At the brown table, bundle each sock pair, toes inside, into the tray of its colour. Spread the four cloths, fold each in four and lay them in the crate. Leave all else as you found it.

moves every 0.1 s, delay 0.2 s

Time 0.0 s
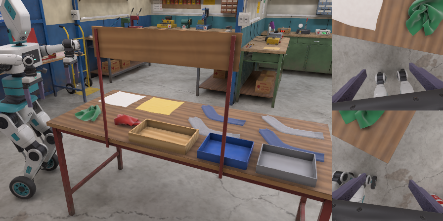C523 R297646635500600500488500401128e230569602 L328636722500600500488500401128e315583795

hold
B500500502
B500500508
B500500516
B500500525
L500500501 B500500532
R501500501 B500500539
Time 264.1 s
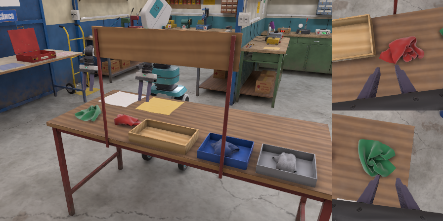C523 R360646689491597475410503543049e368593780 L463646635487595473410500544044e540587684

R486526487 L496525482500500500500
R489526490 L497526486
R493523493 L498522491
R496516495 L498516494
R498508498 L499508498
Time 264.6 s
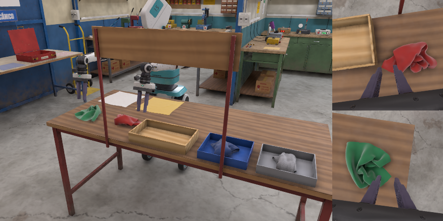C523 R351660681492597478410503543040e374598769 L460659624487596474410500544034e530594685

R499502499500500500500 L500502499
hold
R501499500
hold
hold
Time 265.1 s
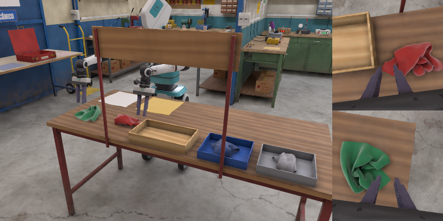C523 R350664680492597477410503543040e376600767 L460664622487596474410500544034e528597686

hold
hold
hold
R500500501
hold
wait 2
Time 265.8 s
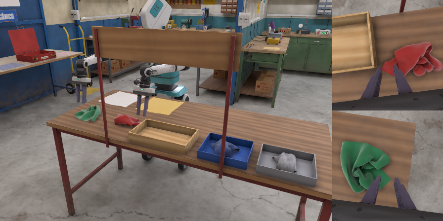C523 R350664680492597477410503543040e376600768 L460664622487596474410500544034e528597686

R500502499 L499502500
R500505499 L498505499
R499508498 L498508498
R499510497 L498510498
R500512497 L497512498
R500514498 L497514498
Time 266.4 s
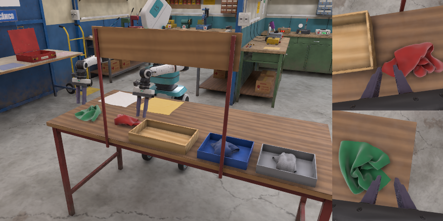C523 R350666680492597477410503543040e376601767 L459666622487596474410500544034e527598686

R499515499e502504498 L499515498
R500515499e502504499 L500514499
R500513500500501500500e501503501 L500512500
R500511500e501503501 L500511500
R499508500e501503501 L500509500
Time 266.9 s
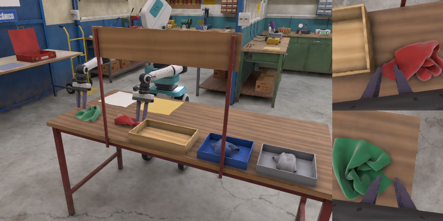C523 R350674679492597477410503544040e378604766 L458674621487596474410500544034e524602687

R500506500e502504499 L500505500
hold
hold
L500501500
hold
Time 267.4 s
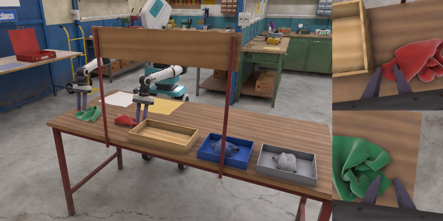C523 R350677679492597477410503544040e378605765 L458677621487596474410500544034e524604687

hold
R500501500 L500501500
R500503499 L500502499
R500503499
R500503499 L499501500
L499501500
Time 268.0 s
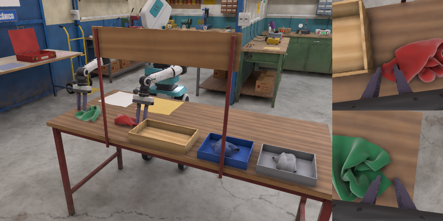C523 R350678679492597477410503544040e379606765 L458678621487596474410500544034e524604687

R500503500 L500502500
L500502499
R500503499500500500495 L500502499500500499494
R501503499 L499503500
R502503498500500500489 L498503500500500500490
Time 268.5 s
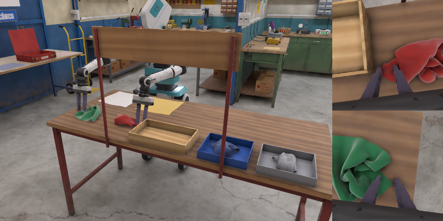C523 R350678679492597477410503544040e379606765 L458678621487596474410500544034e523604688

R503503498 L497503501
R503503499500500500493 L497504501500500500490
R503504499 L497504501
R502504499500500500495 L497504502501500500497
R504504498 L497504502
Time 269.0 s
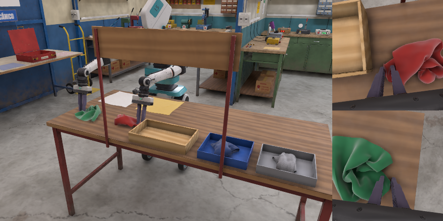C523 R351678678492597477410503544021e379606764 L458678621487595473410500544018e522604688

R503504499501500500494 L497504502501500500496
R504504499 L497505501
R503505499500500500495 L497505501500500500494
R503505498500500500495 L497504502500500500494
R502505499 L497505502
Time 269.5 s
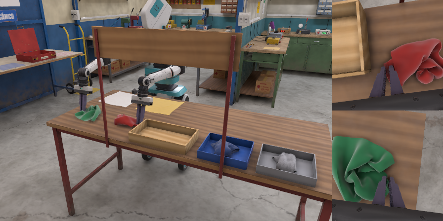C523 R352678677492597477410503544010e380606764 L457678621487596474410500544011e520605688

R502504499
hold
R501505499
hold
hold
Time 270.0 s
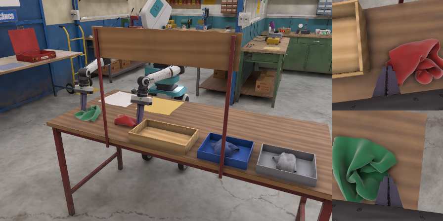C523 R353678677491597477410503544003e380606764 L456678621488596473410501544003e520605689

R501505500
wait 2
R502500500 L497500502
R504494499500499500500 L496494503500501501500
R504484498498499502500 L495485504499501501500
R505476498497500503500 L495477505498500501500
R507472498497500503500 L494471505497500502500
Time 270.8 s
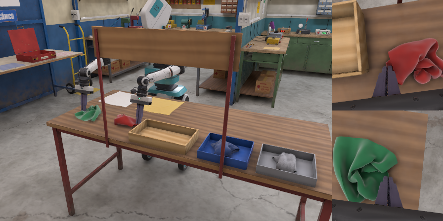C523 R354678676492597477410503544003e379606764 L455677622487596473410500544003e521604688

R507469498497500503500 L495469505497500502500
R508468498496500502500 L497468505496500502500
R508467497494500502500 L498468505495500502500
R509468497494500503500 L499467504495500502500e515482498
R509467496494500503500e494486507 L499467505496500502500
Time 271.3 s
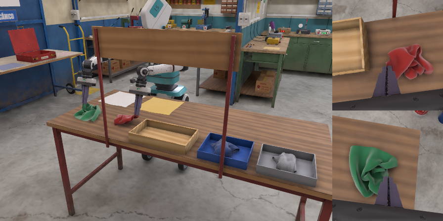C523 R358662675486594470410500544003e374600770 L452662625484593468410500544003e527597686

R508467496494500502500e495486508 L500468505496500503500
R508467497494500502500e496487506 L500468505495500503500
R508468498495500503500 L501468505495500502500
R508468498495499503500 L501466506495500502500
R506467498494500502500 L502466505495500502500
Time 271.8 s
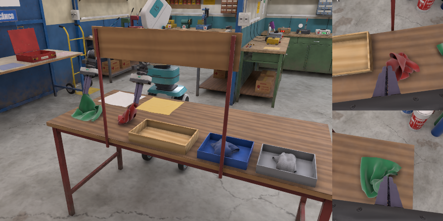C523 R362643673481589460410500544003e371593775 L452644628479589459410500544003e535589685

R506467500494500502500 L502468505495500502500e509485501
R507467501495500502500 L503468504495500503500e512483502
R507467502495500502500 L504467504495500503500e511485502
R506467502495500503500 L506467504496500502500
R506467503495500503500 L506467504496500502500
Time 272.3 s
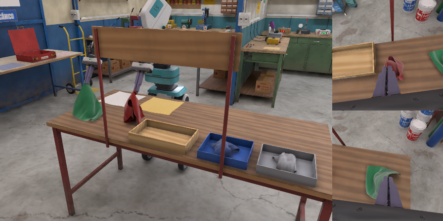C523 R366625673476584450410500544003e369587778 L453625631475583450410500544003e541580685

R507467504495500502500 L508468504495500502500
R507467505495500502500 L509467503495500502500
R508467506495500502500 L509467504495500502500
R508468506495500502500 L509468505495500502500
R508469507496500502500 L510469505495500502500e512488505
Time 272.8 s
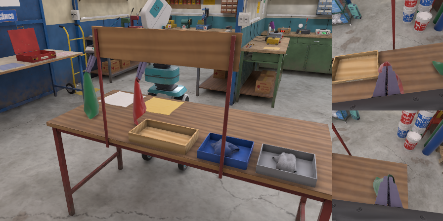C523 R370606675472577442410500544003e369581781 L457606633471577443410500544003e547574687

R508470507496500502500e501486506 L511470506496500502500e513487506
R510471508496500502500 L512470507497500502500
R511471510497500502500 L513471508497500502500
R512471511497500501500 L513471510497500501500
R512472511497500501500 L515472510497500501500
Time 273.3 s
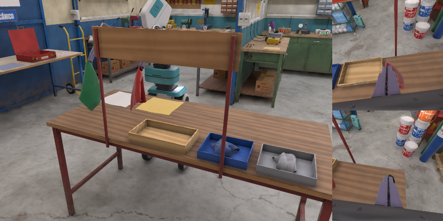C523 R375589679469570436410500544003e369575784 L463589636468570437410500544003e554568689

R510475510497500502500 L514475509497500501500
R510479509 L513479508497500501500
R508484507498500501500 L510485506498500501500
R505489505 L506489504
R502495503 L503495502
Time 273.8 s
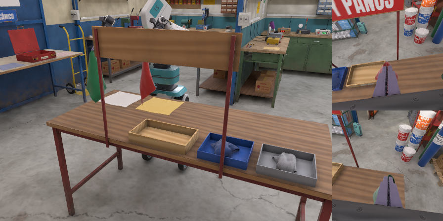C523 R381574684467566433410500544003e370569785 L471575641466566432411500545003e560564692

hold
hold
hold
hold
hold
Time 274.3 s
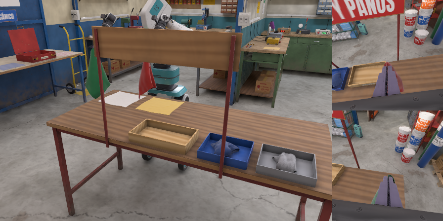C523 R383571686467565432410500544003e371568785 L473572642466565432411500545003e562563693

hold
hold
B494500500
B482500500
B468500500
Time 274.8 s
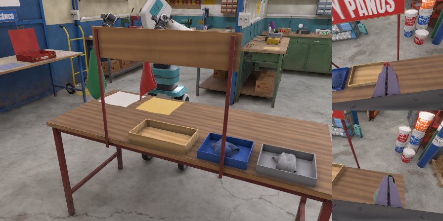C523 R383571686467565432410500544003e371568785 L473572642466565432411500545003e561563693

B456500500
B447500500
B442500500
B441500500
B445500500
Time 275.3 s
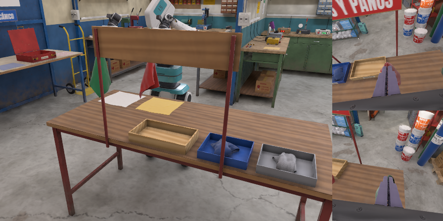C523 R391572703467565432410500544003e379568802 L481572659466565432411500545003e570563709

B452500500
B462500501
B475500501
B489500500
L499502498500500500500 B498500502
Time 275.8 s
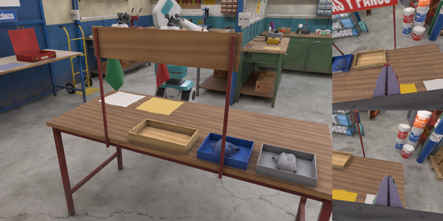C523 R404571729467565431410500544003e392568828 L494571685466565432410500545003e583563735

B501500508
B501500515
B500500522
L501500500 B500500528
R501500499 B499500534
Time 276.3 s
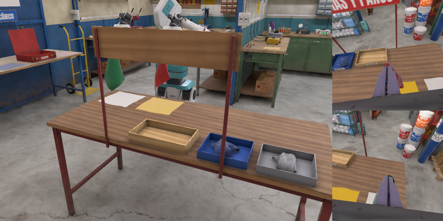C523 R408572728469565431409500541003e393568827 L499572686468565431409500542003e587563739

B499500540
L501499500 B500500546
B500500552
L500500499500499500500 B500500557
Le501497502 B500500561
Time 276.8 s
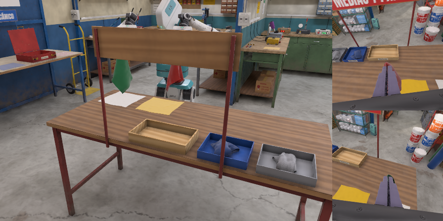C523 R426571714479565427404500528003e397568810 L522572685478565427404500529003e601564750

R501499500 L501500501 B500500566
R501500500499499500500 B500500570
R501500500 B500500573
B500500576
B500500578
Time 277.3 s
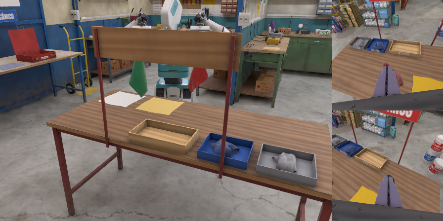C523 R460572694498565424400500503003e409568781 L561572691497565424400500504003e622563773

B500500580
B500500581
B500500582
B500500582
B500500582
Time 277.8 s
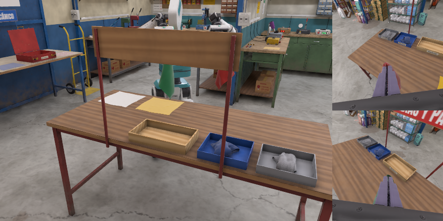C523 R508572684521565427404500473003e433568751 L605572710520565426403500474003e638563807

B500500581
B500500580
B500500578
B500500575
B500500572
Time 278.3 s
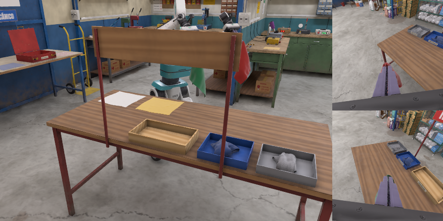C523 R559572688543565437417500444003e467568729 L643572744542565436416500445003e644563847

B500500569
B500500565
B500500560
B500500555
B500500550
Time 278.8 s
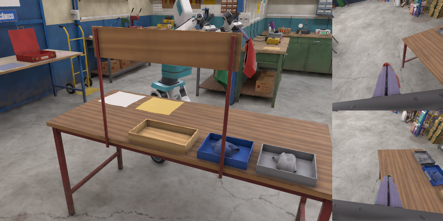C523 R600572705558565451435500424003e500568719 L665572781558565450434500424003e639563881

B500500545
L500500499 B500500539
R499500499 B500500533
B500500526
B500500520
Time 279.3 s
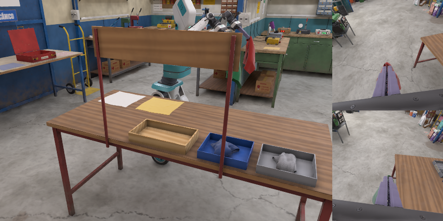C523 R625571723566565463451500413003e524568718 L675572810566565461450500414003e630563902

L499500499 B500500513
R499500499 B500500506
B502500502
L500499499 B507500500
B515500500
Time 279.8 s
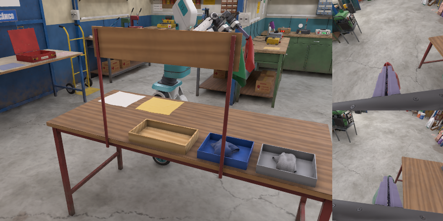C523 R632572730569565467457500410003e532568718 L676572820568565466456500410003e626563909

B523500500
B530500500
B537500500
B543500500
B549500500
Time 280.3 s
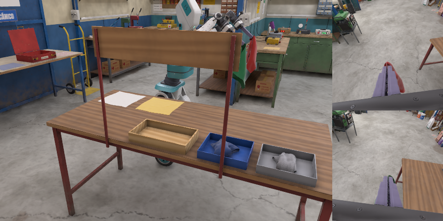C523 R641571726569564467457500410003e541568714 L685571816568565466456500410003e634563905

B554500499
B558500499
B561500500
B565500500
B568500500
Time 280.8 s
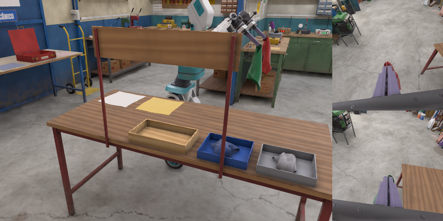C523 R666571713569564467457500410003e566568701 L710572803568565466456500410003e660563892

B569500499
B569500499
R500499500500501500500 B570500500
B569500500
B567500500
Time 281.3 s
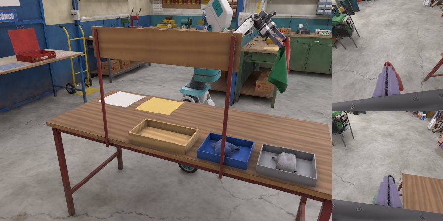C523 R699572696569565467456500410003e599568684 L744572786568565466455500410003e693563875

R499500500 B565500499
B562500499
B558500500
B553500500
B547500500
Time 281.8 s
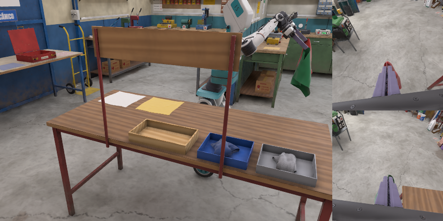C523 R732572679568565466456500410003e632568668 L777572769568565466455500411003e727563858

B542500500
B536500500
B529500500
B522500500
B515500500
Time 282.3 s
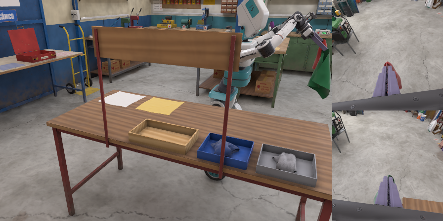C523 R755572667568565466456500410003e655568656 L800572757568565466455500411003e749562847

B507500500
B502500498
B501500493
B503500486
B505500479
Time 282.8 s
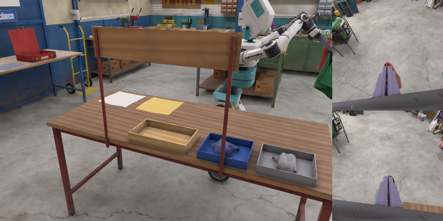C523 R761572664568565466455500411003e661568653 L806572754568565466455500411003e756563843

L500501499500501500500 B507500473
R499500499 L500500499 B509500467
L500500499 B510500460
B511499454
B513499449
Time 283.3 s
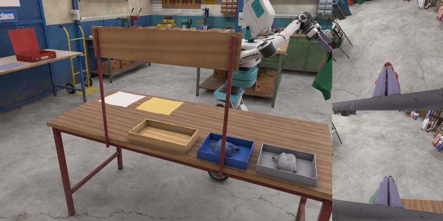C523 R753571653565565460448500415003e653568651 L806572739565565459447500415003e764563833

B514499444
L500500499 B515499439
R499500500 B516499435
B516499431
B517499427
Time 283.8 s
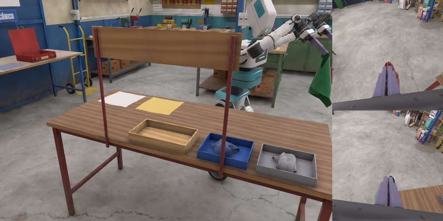C523 R731571630556565448431500427003e632568649 L800572703555565447431500428003e778563803

B518499424
B519499422
B520499420
R499500500 B520498418
B520498418
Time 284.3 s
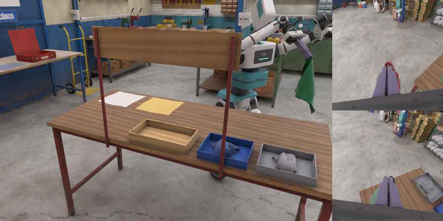C523 R693571608539565434414500450003e604568653 L780572658538565434413500451003e788563760

B519498418
B519499418
B520499419
B520499421
R500500499 B519498423
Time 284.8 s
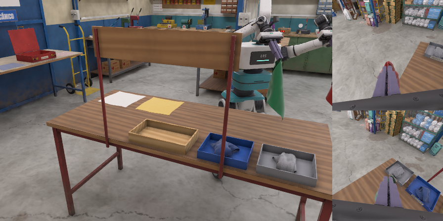C523 R646572596516565425402500479003e575568667 L744572616515565425402500480003e783563711

B518498425
B517499428
B516499432
B515499436
B514499441
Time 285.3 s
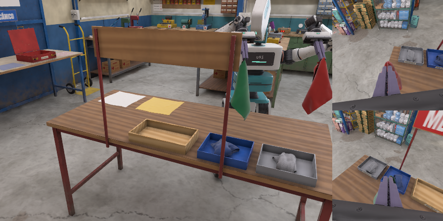C523 R600571599494565424400501509003e554568688 L700572589492565424401500510003e766563668

R500500500 B513500446
R501500500 B512500451
L501500500 B511500456
B509499462
B507499469
